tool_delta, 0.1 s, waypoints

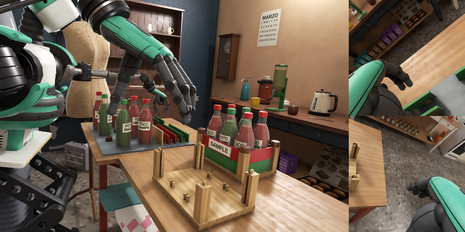R -37 68 348, -1 100 1, 99 1 -10, 96, tips 15 -12 123, 21 106 124, 4 106 125, -13 107 122, -28 104 102. L -68 253 1352, 2 100 1, -91 2 -42, 42, tips 15 -17 124, 24 -73 126, 6 -76 125, -10 -40 66, -21 -39 59. Base. Camera 368, 1 21 98, 100 -6 0

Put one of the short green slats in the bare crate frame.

R501500499i500500500m500500500r500500500 L470485522501500499482t500491500i500509500m501512500r500500501l500500501
